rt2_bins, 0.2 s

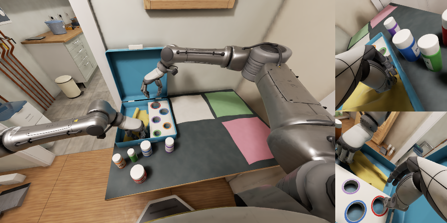R 650 -38 153, 0 0 -100, 3 100 0, 40, tips 14 23 134, 25 78 135, 6 79 135, -11 79 132. L 466 72 24, 0 -2 -100, 3 100 -2, 0, tips 18 -46 131, 25 -62 134, 7 -61 134, -11 -59 131. Base. Head -12 46. Camera 135 -16 542, 68 -14 -72, -20 -98 0

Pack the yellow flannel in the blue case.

0 128 128 128 128 128 128 158 128 128 128 128 128 128 128 128 128 128 128 128 128 129 134 128 128 128 255 128 128 128 128 128 128 128 128 128 128 128 128 128 128 128 128 128
